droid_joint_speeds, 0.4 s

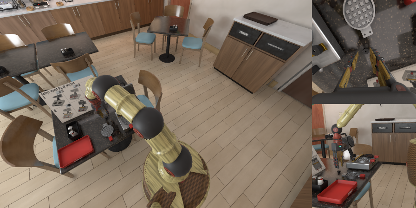R joints -6 43 28 66 0 43 40, 730 79 827, 1 0 -100, 56 83 1, 40. Torso joints 250. Camera 34 141 1732, 41 -42 -81, -71 -70 1

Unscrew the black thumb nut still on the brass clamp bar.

[0.03, -0.55, 0.11, 0.47, 0.01, -0.03, 1.66, 0.70, 0.000]
